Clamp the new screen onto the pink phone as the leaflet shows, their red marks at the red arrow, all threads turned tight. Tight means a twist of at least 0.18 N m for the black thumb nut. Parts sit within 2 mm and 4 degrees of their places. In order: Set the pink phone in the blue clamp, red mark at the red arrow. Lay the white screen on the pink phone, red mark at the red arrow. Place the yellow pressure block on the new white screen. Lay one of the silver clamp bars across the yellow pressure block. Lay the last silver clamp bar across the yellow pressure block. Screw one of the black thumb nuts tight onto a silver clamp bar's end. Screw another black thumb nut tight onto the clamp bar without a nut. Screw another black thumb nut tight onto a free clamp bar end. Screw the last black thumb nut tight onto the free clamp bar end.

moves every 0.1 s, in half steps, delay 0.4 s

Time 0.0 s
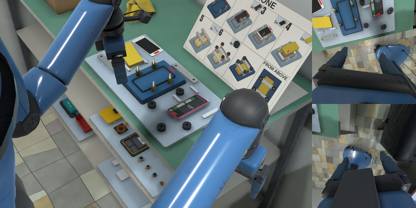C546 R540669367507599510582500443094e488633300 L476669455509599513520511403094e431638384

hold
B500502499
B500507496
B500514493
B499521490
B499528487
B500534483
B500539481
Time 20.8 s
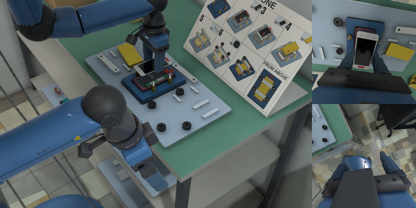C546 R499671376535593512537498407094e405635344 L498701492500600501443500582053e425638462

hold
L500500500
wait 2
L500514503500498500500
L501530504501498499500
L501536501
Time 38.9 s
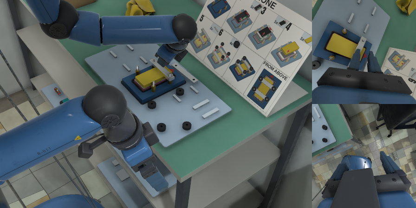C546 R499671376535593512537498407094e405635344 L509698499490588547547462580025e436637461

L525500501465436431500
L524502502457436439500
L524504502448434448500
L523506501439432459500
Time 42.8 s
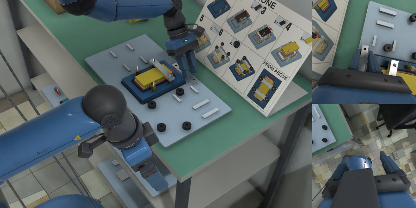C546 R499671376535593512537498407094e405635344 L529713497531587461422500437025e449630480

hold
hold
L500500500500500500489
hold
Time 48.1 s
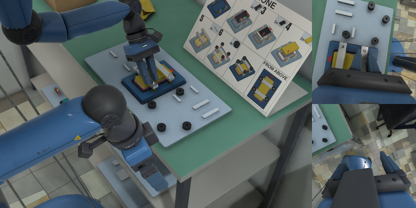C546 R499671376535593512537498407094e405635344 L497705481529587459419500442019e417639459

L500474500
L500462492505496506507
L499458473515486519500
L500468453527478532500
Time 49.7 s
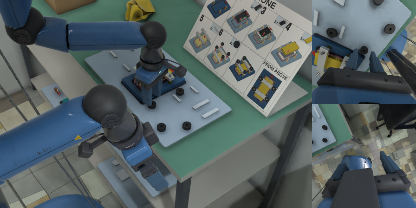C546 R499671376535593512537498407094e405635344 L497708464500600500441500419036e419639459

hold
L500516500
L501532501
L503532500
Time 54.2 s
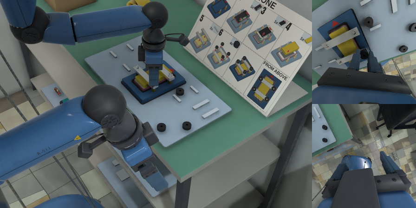C546 R499671376535593512537498407094e405635344 L499702478500600500486500401024e421638460

L499500499500616500500
L499500499500616500500
L499500499500616500500
L499500499500616500500
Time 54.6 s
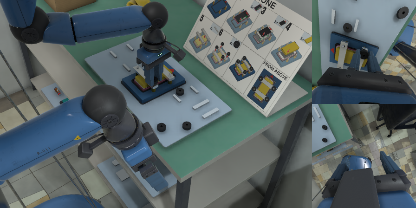C546 R499671376535593512537498407094e405635344 L499702478500600500415500448024e421638460

L499500499500616500500
L499500499500616500500
L497500500500616500500
L497500500501616501500
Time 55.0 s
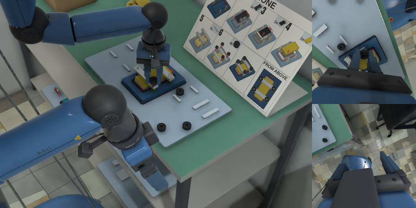C546 R499671376535593512537498407094e405635344 L499702478500600500406500533024e421638460

L497500500501616501500
L497500500500616500500
L497500500500616500500
L497500500501616501500
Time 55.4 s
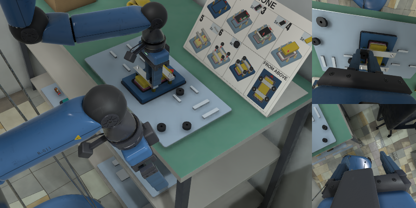C546 R499671376535593512537498407094e405635344 L499703478500600500466500594024e421638460

L497500500501616501500
L497500500500616500500
L497500500500616500500
L499500501500616500500
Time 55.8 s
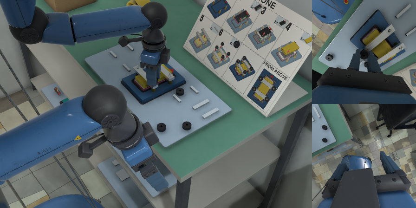C546 R499671376535593512537498407094e405635344 L499703478500600500552500585024e421638460

L499500501500616500500
L499500501501614499500
L499500501501614499500
L499500501500616500500
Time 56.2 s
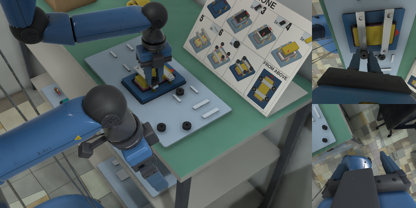C546 R499671376535593512537498407094e405635344 L499703479500600500599500513024e421638460

L499500501500610500510
L499500501500570500509
L499500501500520500500
L500500500500458500500
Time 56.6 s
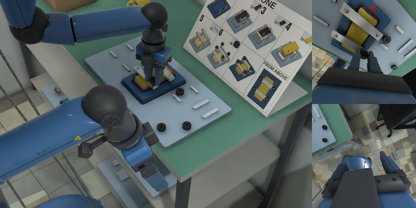C546 R499671376535593512537498407094e405635344 L499703478500600500573500432024e421638460

L500500500500406500500
L500500500500386500500
L500500500500384500500
L500498500500384500500
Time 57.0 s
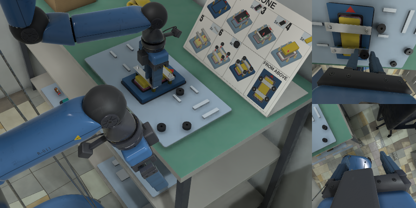C546 R499671376535593512537498407094e405635344 L498703479500600500561500420033e421638460

L499498499500384500500
L499500499500384500500
L500500500500384500500
L500500500500382500500
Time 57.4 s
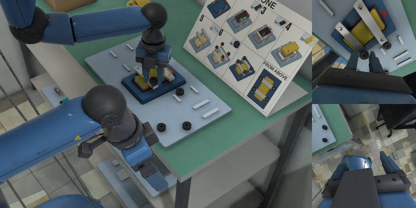C546 R499671376535593512537498407094e405635344 L498703479500600500599500485033e421638460

L500500500500382500500
L500500500500384500500
L500500500500384500500
L500498500500384500500
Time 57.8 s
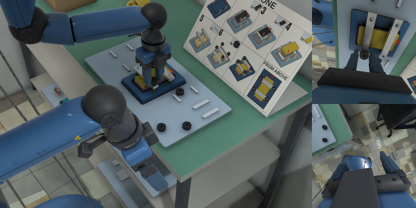C546 R499671376535593512537498407094e405635344 L498703479500600500565500576033e421638460

L500498500500384500500
L501500499500384500500
L501500499499384499500
L500500500499384499500
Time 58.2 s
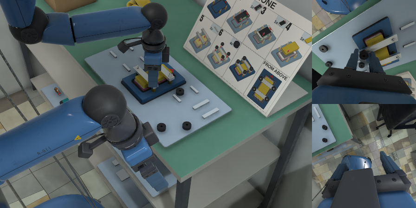C546 R499671376535593512537498407094e405635344 L498703478500600501482500598033e421638460

L499500501500384500500
L500500500500384500500
L500498500500384500500
L500498500500384500500
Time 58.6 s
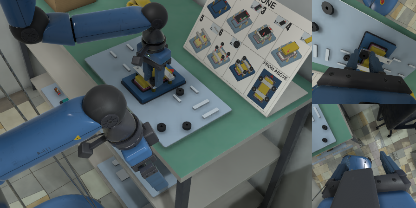C546 R499671376535593512537498407094e405635344 L499703478500600500412500548033e421638460

L500500500500384500500
L500500500500384500500
L500500500500382500500
L500500500500382500500
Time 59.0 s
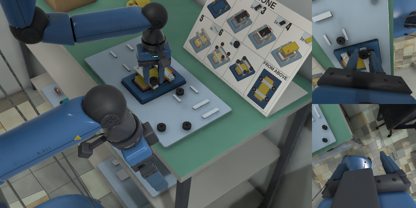C546 R499671376535593512537498407094e405635344 L499703478500600500408500462033e421638460

L500500500500392500488
L500498500501432499500
L499498499501480499500
L499500499500542500500
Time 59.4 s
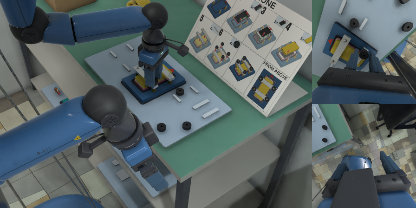C546 R499671376535593512537498407094e405635344 L499703478500600500473500404033e421638460

L500500500500592500500
L500500500500614500500
L500500500500618500500
L499500499500616500494
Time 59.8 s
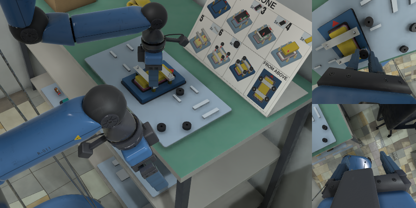C546 R499671376535593512537498407094e405635344 L498703478500600501497501400026e421638460

L499500499500616500500
L499500499500616500500
L499500499500616500500
L499500499501616501500
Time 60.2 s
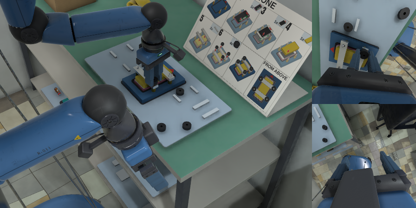C546 R499671376535593512537498407094e405635344 L499703479501600500416501446025e421638460

L499500499501616501500
L499500499500616500500
L499500499499618501500
L497500500501618501500
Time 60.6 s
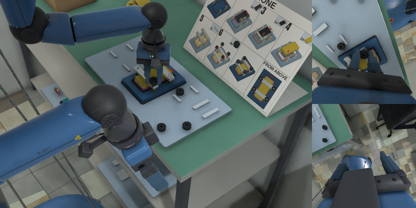C546 R499671376535593512537498407094e405635344 L499703479500600500405500531025e421638460

L497500500500616500500
L497500500500616500500
L497500500501616501500
L497500500501616501500
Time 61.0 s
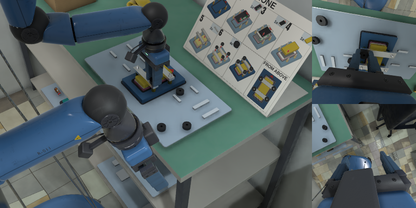C546 R499671376535593512537498407094e405635344 L499703479501600500465500594025e421638460

L497500500501618501500
L497500500501618501500
L497500500500616500500
L497500500500616500500
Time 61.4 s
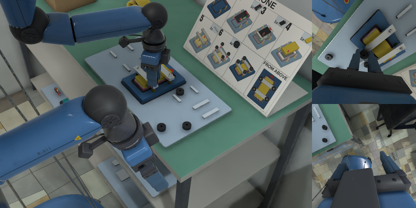C546 R499671376535593512537498407094e405635344 L499703478500600500551500586025e421638460

L499500501500616500500
L499500501500616500500
L499500501501608499500
L499500501501568499500
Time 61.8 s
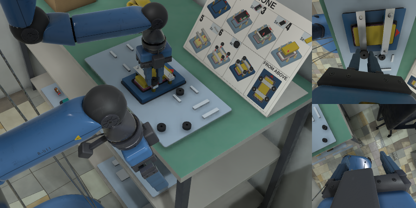C546 R499671376535593512537498407094e405635344 L499703478500600500599500514025e421638460

hold
hold
L499500501500500500500
hold
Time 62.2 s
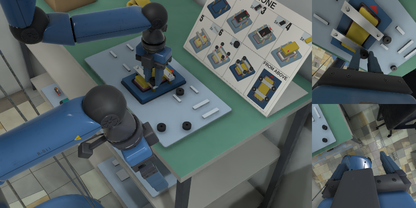C546 R499671376535593512537498407094e405635344 L499703478500600500583500444025e421638460

L499500501500500500510
L499500501500502500508
L499500501500496500500
L500500500500454500500
L500500500500408500500
L501500499500388500500
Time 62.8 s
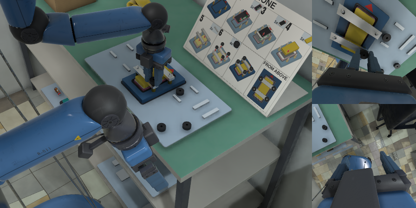C546 R499671376535593512537498407094e405635344 L498703478500600500582500442035e421638460

L501500499500384500500
L500498500500384500500
L500498500500384500500
L500500500500384500500
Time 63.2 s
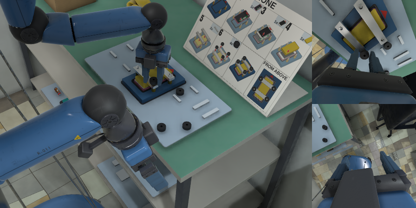C546 R499671376535593512537498407094e405635344 L498703478500600500600500496033e421638460

L500500500500384500500
L500500500500384500500
L500500500500384500500
L500500500500384500500
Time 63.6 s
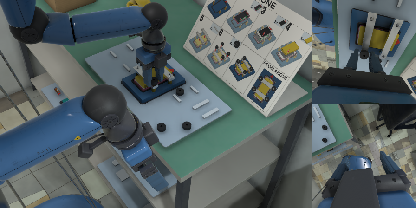C546 R499671376535593512537498407094e405635344 L499703478500600500566500576033e421638460

L500498500500384500500
L500498500500382500500
L500500500500384500500
L500500500500384500500
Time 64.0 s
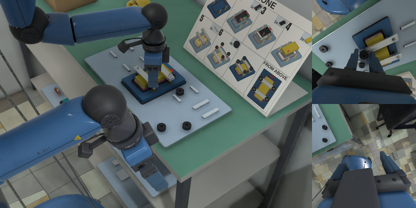C546 R499671376535593512537498407094e405635344 L499703478500600500482500598033e421638460

L500500500500384500500
L500500500500384500500
L500500500500384500500
L500498500500384500500
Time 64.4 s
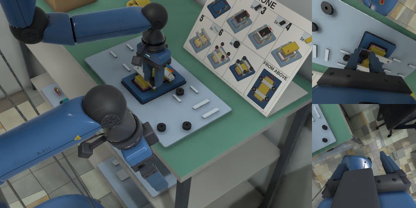C546 R499671376535593512537498407094e405635344 L499703478500600500412500548033e421638460

L500498500501382499500
L500500500501384499500
L499500499500384500500
L497500500499384499500
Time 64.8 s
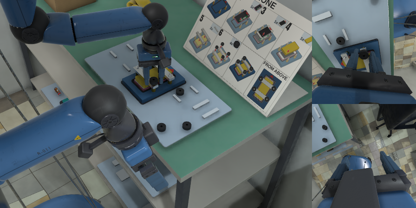C546 R499671376535593512537498407094e405635344 L499703478500600500408500461033e421638460

L500500500500392500488
L500500500500430500500
L500498500500480500500
L500500500500542500500
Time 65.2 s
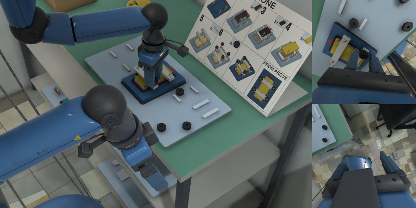C546 R499671376535593512537498407094e405635344 L498703478500600500472500404033e421638460

L500500500500592500500
L500500500500614500500
L500500500500616500500
L499500499500616500496
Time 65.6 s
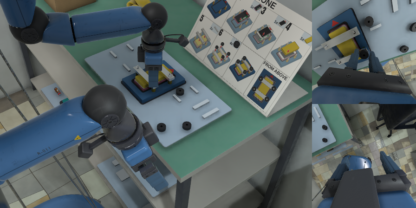C546 R499671376535593512537498407094e405635344 L498703478500600500489500401025e421638460

L499500499500618500500
L499500499500618500500
L499500499500616500500
L499500499500616500500
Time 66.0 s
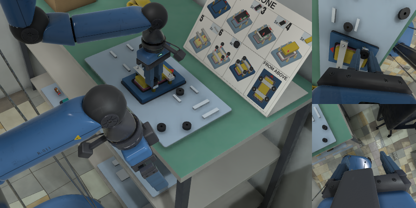C546 R499671376535593512537498407094e405635344 L499703479500600500416500445024e421638460

L499500499500616500500
L499500499500616500500
L499500499500616500500
L497500497500616500500
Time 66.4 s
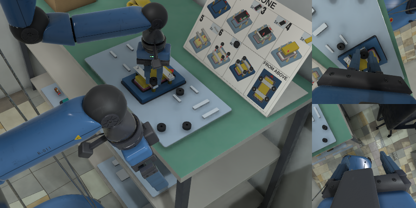C546 R499671376535593512537498407094e405635344 L499703479500600500405500531024e421638460

L496500498500616500500
L497500500501618501500
L497500500501616501500
L497500500500616500500
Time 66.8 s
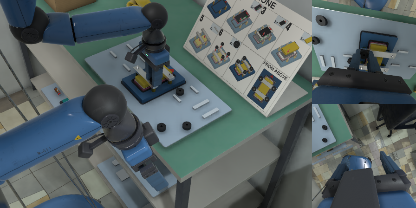C546 R499671376535593512537498407094e405635344 L499703479501600500455500589024e421638460

L497500500500618500500
L497500500500616500500
L497500500500616500500
L497500500501616499500
